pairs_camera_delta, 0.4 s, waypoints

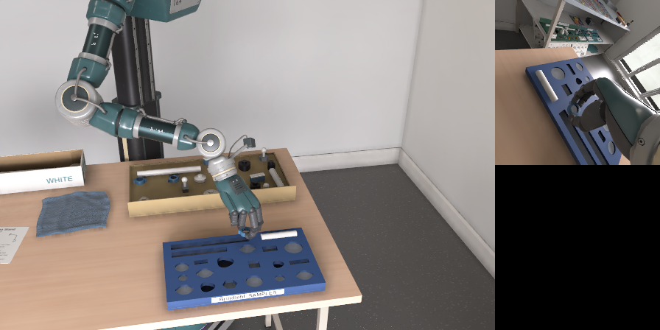R -4 153 1339, 1 86 50, 64 38 -66, 23, tips 15 27 124, 24 65 125, 6 64 125, -11 43 56, -22 41 51. Base. Camera 1600, 0 -87 -49

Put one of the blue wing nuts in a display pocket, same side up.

position x=+4 y=+31 z=-6 rotation rx=-0.4 ry=-1.2 rz=-0.7 grip=-14 thumb thumb_x=+0 thumb_y=+10 thumb_z=-2 index index_x=-1 index_y=-4 index_z=-1 middle middle_x=+0 middle_y=-6 middle_z=-2 ring ring_x=+0 ring_y=+0 ring_z=+0 little little_x=+1 little_y=+0 little_z=+0 | base forward=+0 left=+0 turn_left=+0.0
